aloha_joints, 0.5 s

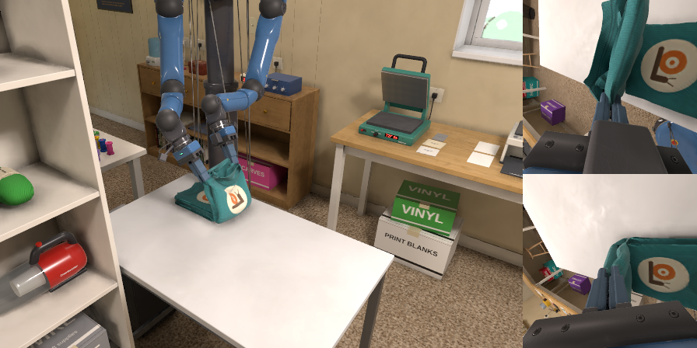R joints 2 31 66 30 -79 -140, 685 -127 172, 31 48 -82, -59 -58 -56, 7. L joints -37 22 79 -32 -88 -13, 579 -16 172, 49 29 -82, -59 -58 -56, 7. Torso joints 786. Base. Camera 1889 -149 823, -87 16 -47, 17 99 2
[-0.652, 0.389, 1.386, -0.558, -1.531, -0.235, 0.07, 0.034, 0.533, 1.150, 0.522, -1.370, -2.439, 0.08, 0.786, 0.000, 0.000, 0.000]

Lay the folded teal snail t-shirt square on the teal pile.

[-0.728, 0.375, 1.346, -0.587, -1.528, -0.148, 0.07, 0.083, 0.446, 1.233, 0.543, -1.379, -2.482, 0.08, 0.786, 0.000, 0.000, 0.000]
